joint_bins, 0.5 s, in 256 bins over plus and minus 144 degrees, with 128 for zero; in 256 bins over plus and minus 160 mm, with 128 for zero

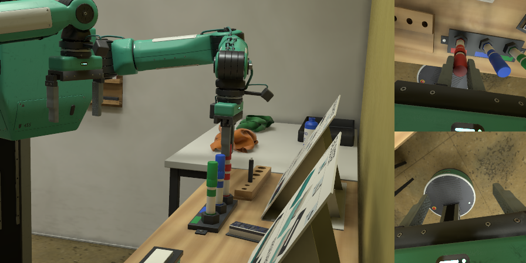R joints 106 50 -86 122 -73 98 -107, 458 -202 255, 0 0 -100, 0 -100 0, 110. L joints 100 32 -100 92 98 -85 78, 625 141 149, 0 0 -100, 33 -95 0, 23. Torso joints 530. Base. Camera 1360 -1026 453, -57 80 -19, 81 58 4

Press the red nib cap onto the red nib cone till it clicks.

128 128 128 128 128 128 128 255 126 128 128 128 127 129 128 32 128 128 128 128
